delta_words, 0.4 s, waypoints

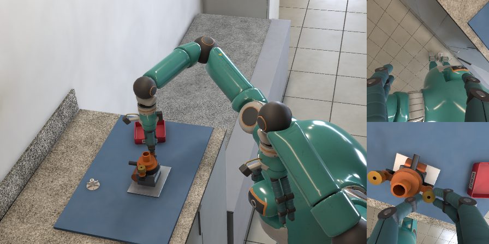R -182 1238 1449, -1 100 0, -13 0 99, 18, tips 0 -18 146, 12 18 147, -12 16 147. L 147 988 952, 0 100 0, -40 0 92, 126, tips 0 75 145, 12 -74 147, -12 -74 147. Base. Camera 2288, -4 62 78, 100 6 0

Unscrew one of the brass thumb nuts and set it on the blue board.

R right 1 away 2 ccw 50 close 18t500522489i500483492m500482492 L right 0 tipleft 1 B500500500
